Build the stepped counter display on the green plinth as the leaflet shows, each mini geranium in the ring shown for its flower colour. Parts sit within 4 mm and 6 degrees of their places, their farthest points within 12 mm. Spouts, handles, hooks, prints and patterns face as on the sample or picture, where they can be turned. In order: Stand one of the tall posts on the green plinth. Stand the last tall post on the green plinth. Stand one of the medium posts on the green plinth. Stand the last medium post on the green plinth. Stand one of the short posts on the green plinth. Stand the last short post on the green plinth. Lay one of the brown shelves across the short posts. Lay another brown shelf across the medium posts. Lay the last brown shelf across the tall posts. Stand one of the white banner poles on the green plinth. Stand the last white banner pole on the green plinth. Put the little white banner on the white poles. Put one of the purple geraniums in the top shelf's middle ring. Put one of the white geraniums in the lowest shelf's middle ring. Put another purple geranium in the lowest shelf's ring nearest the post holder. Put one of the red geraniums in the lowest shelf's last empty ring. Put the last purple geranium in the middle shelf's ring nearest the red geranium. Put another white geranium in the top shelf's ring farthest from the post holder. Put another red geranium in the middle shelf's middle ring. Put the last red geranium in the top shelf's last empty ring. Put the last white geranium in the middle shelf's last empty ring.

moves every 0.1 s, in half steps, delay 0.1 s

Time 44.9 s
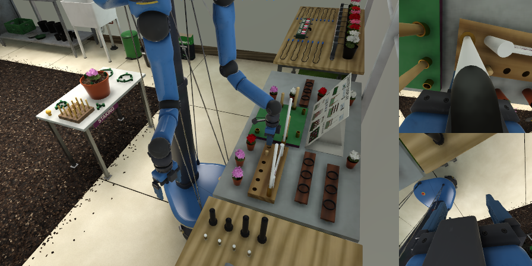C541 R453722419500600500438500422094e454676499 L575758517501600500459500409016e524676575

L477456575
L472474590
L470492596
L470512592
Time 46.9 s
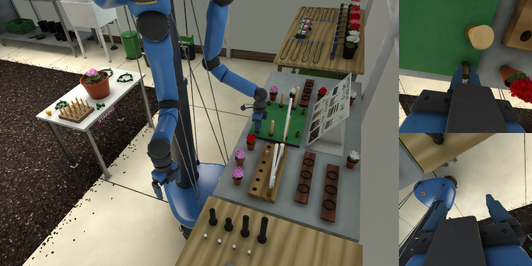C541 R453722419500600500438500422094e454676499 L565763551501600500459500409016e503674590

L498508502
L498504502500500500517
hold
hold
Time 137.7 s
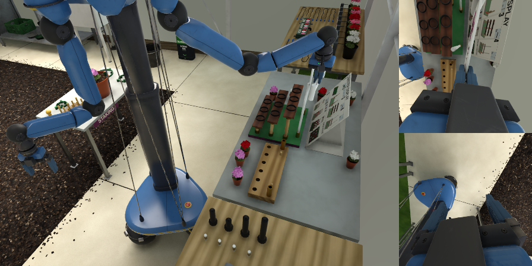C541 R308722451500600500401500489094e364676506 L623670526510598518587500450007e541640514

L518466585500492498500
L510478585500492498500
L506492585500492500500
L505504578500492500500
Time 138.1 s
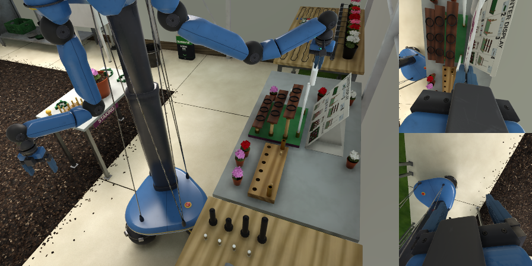C541 R308722451500600500401500489094e364676506 L627664544509598518589500455007e546632524

L502518554500492500500
L500526530502494498500
L499518512
hold
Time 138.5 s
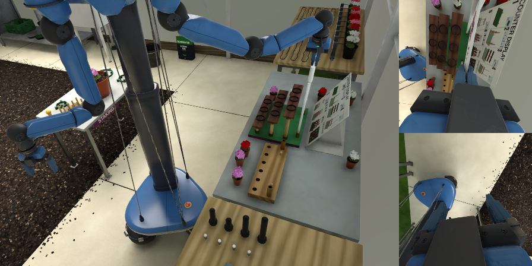C541 R308722451500600500401500489094e364676506 L627667555508598519591500460007e546630530

L500500498500500500500
hold
L500504502
L498514504
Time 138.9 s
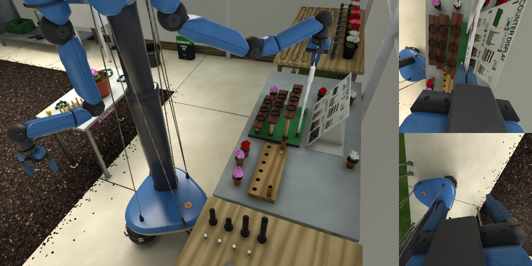C541 R308722451500600500401500489094e364676506 L628667555508598519591500460007e546630530

L496524504
L498530502
L500532500
L500530500
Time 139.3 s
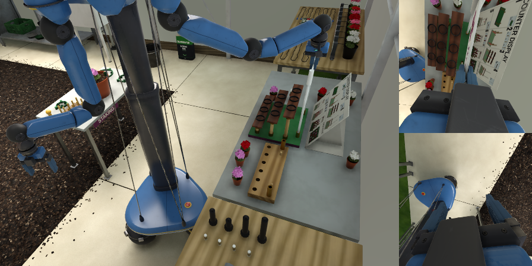C541 R308722451500600500401500489094e364676506 L627672556508598519591500460007e545632530

L500526500
L498516500
L498510500
hold
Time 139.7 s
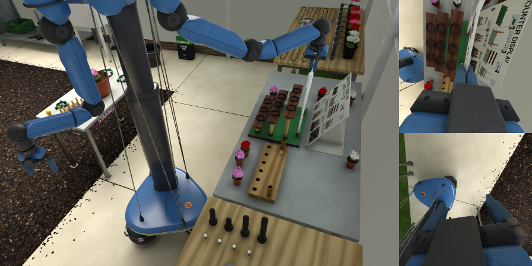C541 R308722451500600500401500489094e364676506 L627676556509598519591500459007e545633530

hold
L502506500
L502504500500500502519
hold
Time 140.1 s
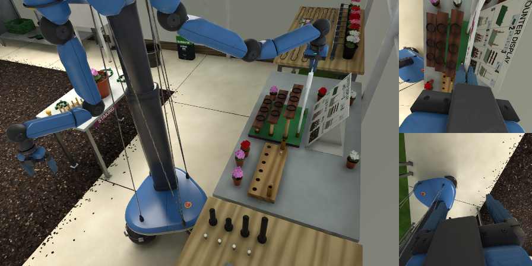C541 R308722451500600500401500489094e364676506 L627676556509598519591500460007e545633530

hold
hold
hold
L500500500
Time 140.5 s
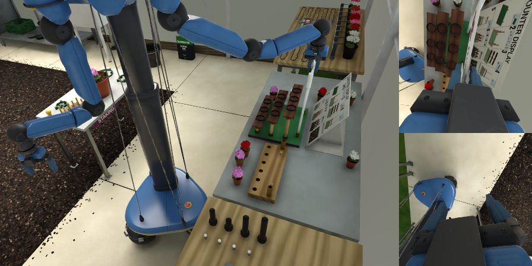C541 R308722451500600500401500489094e364676506 L627676556508598519591500460026e545632530

L500496500
L500480500
L500458500
L498446498
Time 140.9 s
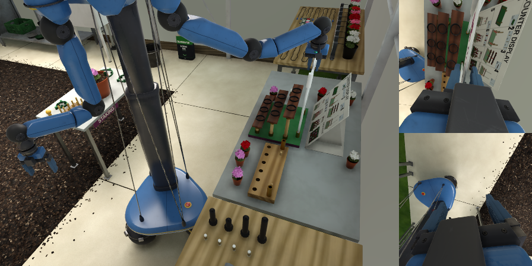C541 R308722451500600500401500489094e364676506 L627672556508598519591500460026e545632530

L496444494500502500540
L489460479500502500540
L481484461500502500540
L472510440502504500540
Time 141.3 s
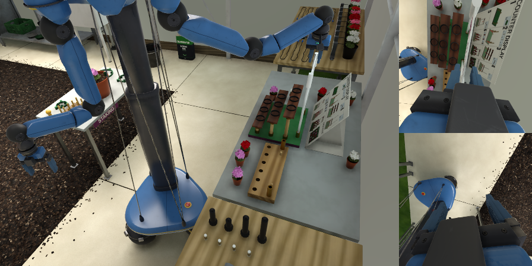C541 R308722451500600500401500489094e364676506 L625662552509598519591500458026e546630529

L465530424502504500540
L459544417502504500532
L457552419502506500500
L451556423502506500500
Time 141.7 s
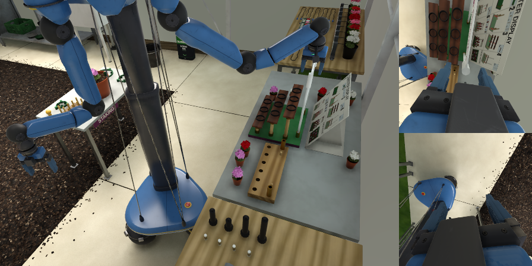C541 R308722451500600500401500489094e364676507 L617669536510597520589500455068e539642521

L445558426502506500500
L440558434500506500500
L436558440500504498500
L432560443502504498500
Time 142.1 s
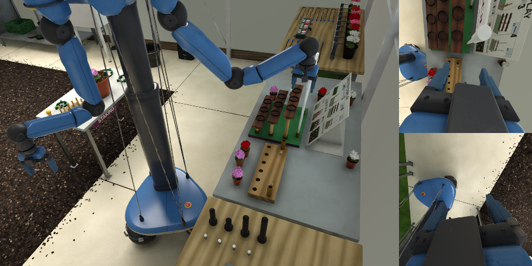C541 R308722451500600500401500489094e364676506 L605681520511597521587500451072e527655513

L427560445502506500500
L425560449500506500500
L423560455500504500500
L423560457502504500500
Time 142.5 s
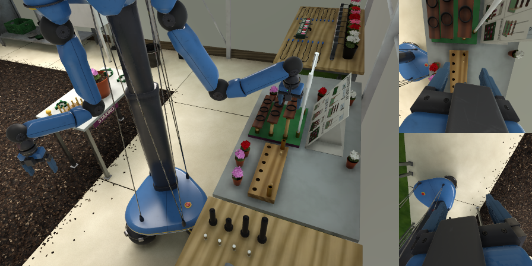C541 R308722451500600500401500489094e364676507 L588694508513597521585500448072e509666509

L423560457502504500500
L423560457500504500500
L423560455500506500500
L423560453502506500500
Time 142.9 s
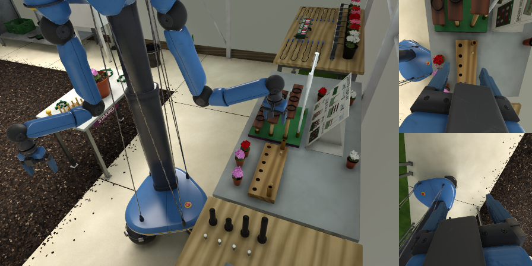C541 R308722451500600500401500489094e364676507 L571707498515596522584500445072e491673509

L425560451
L425560449500504500500
L425560447500506500500
L429558447500504500500
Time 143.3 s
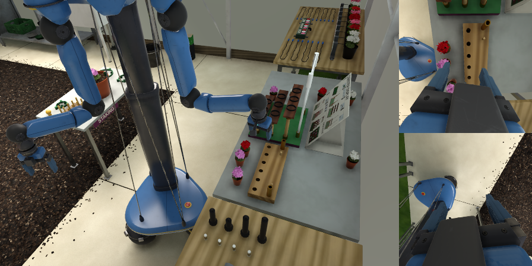C541 R308722451500600500401500489094e364676506 L554720487516596523581500442072e477676511

L431558445500504500500
L432560441500504500500
L434564443500504500500
L441566448500504500500
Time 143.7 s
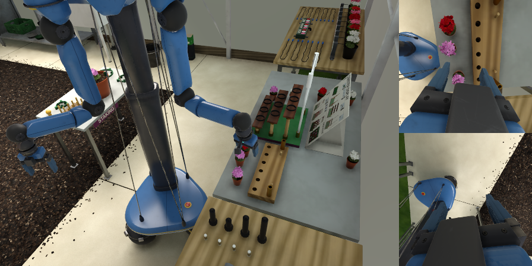C541 R308722451500600500401500489094e364676506 L538733474517596523580501439072e469676515

L449568455500504500500
L466558468
L481546483
L492526493
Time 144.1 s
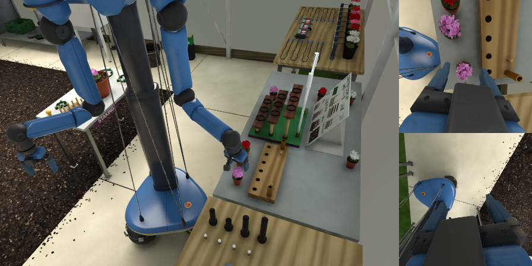C541 R308722451500600500401500489094e364676506 L528746466518595524578500438072e469676514

hold
hold
hold
hold
L502520500
